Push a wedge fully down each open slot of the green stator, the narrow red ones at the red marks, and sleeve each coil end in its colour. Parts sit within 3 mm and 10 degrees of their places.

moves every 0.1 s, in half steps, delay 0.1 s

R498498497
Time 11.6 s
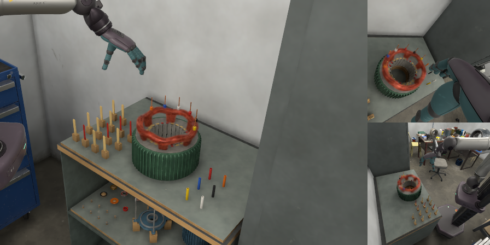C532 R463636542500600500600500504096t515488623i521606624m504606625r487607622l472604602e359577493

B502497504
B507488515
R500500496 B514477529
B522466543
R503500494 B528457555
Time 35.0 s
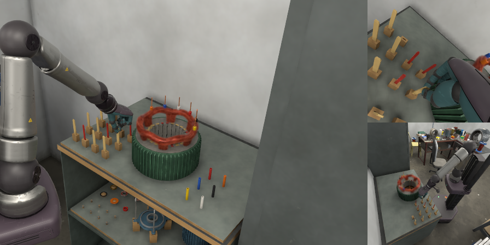C532 R455710565499600500560500580000t515541624i517555625m506544572r490540563l479539557e405598488

R502402496500522500500m500500497l501500498e456484452
R503384494500540500500m500500497r500500497l500500498e455486445
R512364493501554497500m500500497r500501497l500500498e464486442
R524350489500564496500e477490448
R538342485500570496500m500500497r500501498l500501498e487494466
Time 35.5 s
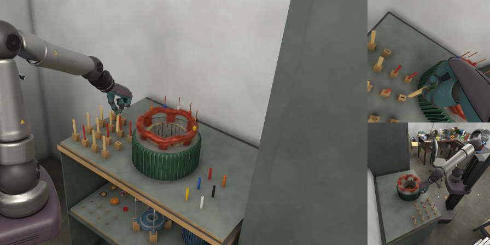C532 R456687564500600500577500564000t515542624i517555625m506544567r490540559l479540554e397594478

R550342478499572498500e491500489
R567350473499572498500m500500497r500501498l500501498
R584362465499570498500
R603386459498570497500
R622412451499570498500m500501499r499501499l500501499
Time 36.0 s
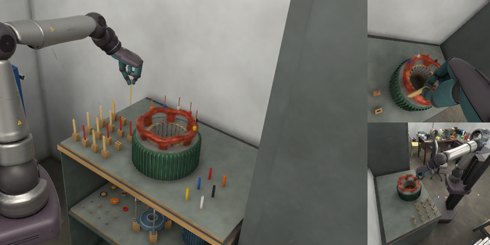C532 R470655559502600500599498515000t515542624i517555625m506544564r490542557l478541551e395594475

R635454445499570498500
R643494443499570498500
R635544445499570498500
R620584452499568498500
R594616462499568498500
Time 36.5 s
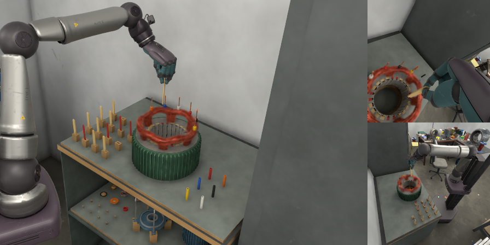C532 R499651548502600498593498462000t515542624i517555625m506545563r490542556l478542551e400602498

R568628470498564497500
R539614480500554496500
R518588487501540497500
R505560493501528497500
R502542496500518500500
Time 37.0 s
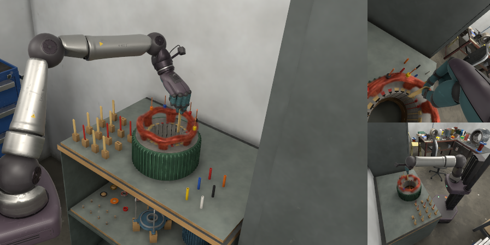C532 R511676543502600497568496427000t515542624i517555625m506545563r490542556l478542551e412617519

R501524497500510500500
hold
hold
hold
R499498498
R500498496
